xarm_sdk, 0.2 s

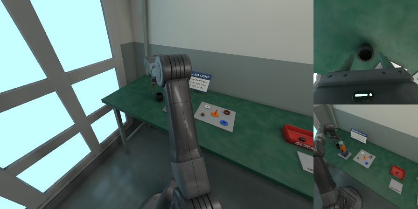R 538 426 65, 0 0 -100, 54 -84 0, 76. Base. Camera -95 49 512, 67 43 -60, 54 -84 0
arm.set_servo_cartesian([538.3, 426.0, 64.7, 179.9, 0.1, 32.9])
arm.set_gripper_position(584)
base.move(0.0, 0.0, 0.0)

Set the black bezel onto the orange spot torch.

arm.set_servo_cartesian([538.3, 426.0, 60.3, 179.9, 0.1, 32.9])
